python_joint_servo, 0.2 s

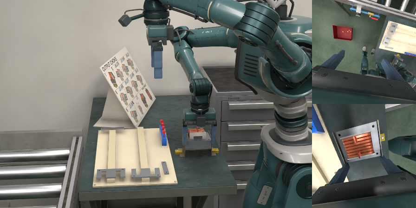R joints 82 42 -122 135 -122 73 10, 253 -163 63, 0 -7 -100, -100 0 0, 91. L joints 135 46 -111 96 -59 100 -133, 430 235 442, 0 0 -100, 0 -100 0, 110. Torso joints 482. Base. Camera 516 1585 788, -6 -95 -31, -100 6 -1
right.servo_j([1.425, 0.738, -2.125, 2.353, -2.124, 1.275, 0.178])
right.gripper.move(0.091)
left.servo_j([2.355, 0.799, -1.933, 1.672, -1.023, 1.742, -2.318])
left.gripper.move(0.110)
torso.move(0.482)
base.move(0.000, 0.000, 0.000)

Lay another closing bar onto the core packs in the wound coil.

right.servo_j([1.425, 0.726, -2.117, 2.349, -2.116, 1.280, 0.184])
